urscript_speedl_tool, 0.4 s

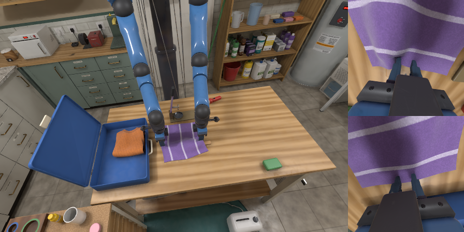R -140 819 510, 0 100 0, 9 0 -100, 30. L 90 819 532, 0 100 0, -8 0 100, 27. Base. Camera 837, -6 75 65, 100 8 0

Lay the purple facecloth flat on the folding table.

speedl(in_tool([0.000, 0.000, 0.002, -0.01, -0.01, 0.00]), a=5) # right
rq_move(179) # right
speedl(in_tool([0.000, 0.000, 0.000, 0.00, 0.00, 0.00]), a=5) # left
rq_move(189) # left
set_base([0.000, 0.000, 0.000])
